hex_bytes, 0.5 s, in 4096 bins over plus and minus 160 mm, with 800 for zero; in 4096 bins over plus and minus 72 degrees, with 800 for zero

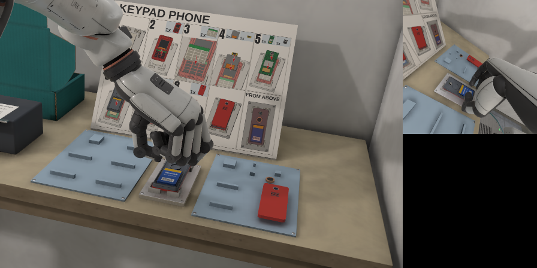R -16 436 789, 3 100 6, 98 -1 -20, 11, tips 24 43 155, 25 90 157, 9 62 105, -14 57 94, -31 55 85. Base. Camera 486, 4 42 91, 100 -10 0

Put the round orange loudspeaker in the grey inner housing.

A27C8B7708067CE701EF480280D7FD8027FF8018017FD80880080C800800800800800800800
